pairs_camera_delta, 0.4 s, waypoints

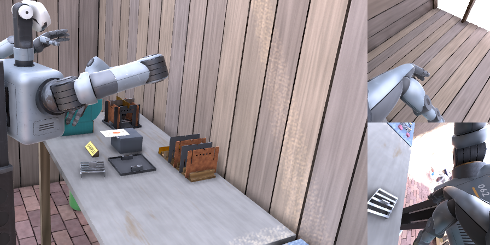R -422 -19 1556, -42 87 27, -5 28 -96, 96, tips 17 -13 122, 29 106 123, 6 107 125, -18 107 121. L -592 -408 1919, 99 1 -12, -10 62 -78, 96, tips 17 13 122, 29 -106 123, 6 -107 125, -18 -107 121. Camera 751, 10 -94 -33

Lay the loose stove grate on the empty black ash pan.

R: position x=+82 y=+4 z=-12 rotation rx=-0.7 ry=-6.2 rz=-22.9 index index_x=+0 index_y=+0 index_z=+0 | L: position x=+0 y=+0 z=+0 rotation rx=+0.0 ry=-0.1 rz=+0.0
